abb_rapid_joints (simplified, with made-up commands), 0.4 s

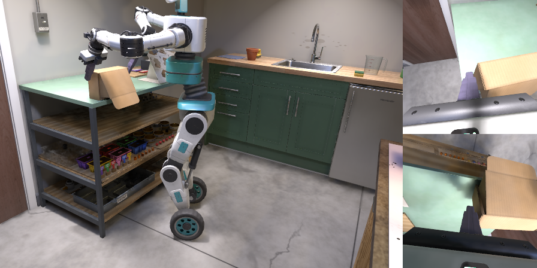R joints 105 12 -102 129 -108 92 -39, 372 -39 968, 49 -9 -87, 36 93 11, 0. L joints 79 65 -79 116 -100 61 24, 510 206 970, 42 -35 -84, -50 -86 11, 0. Torso joints 372. Base. Camera -134 1727 1307, 3 -93 -37, -100 -6 5
T_ROB_R: MoveAbsJ [105.3,12.2,-102.2,129.2,-108.0,91.8,-39.4], v10, fine, tool0;
T_ROB_R: g_MoveTo 0.0;
T_ROB_L: MoveAbsJ [79.1,65.1,-79.0,116.0,-100.2,60.5,23.8], v10, fine, tool0;
T_ROB_L: g_MoveTo 0.0;
Set_torso [372.3];
Set_base [0.0,0.0,0.0];

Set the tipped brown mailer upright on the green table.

T_ROB_R: MoveAbsJ [105.7,10.9,-104.3,129.5,-111.4,93.2,-37.8], v30, fine, tool0;
T_ROB_L: MoveAbsJ [78.2,67.6,-79.0,119.4,-101.7,59.3,25.2], v40, fine, tool0;
Set_base [0.1,-0.1,0.0];
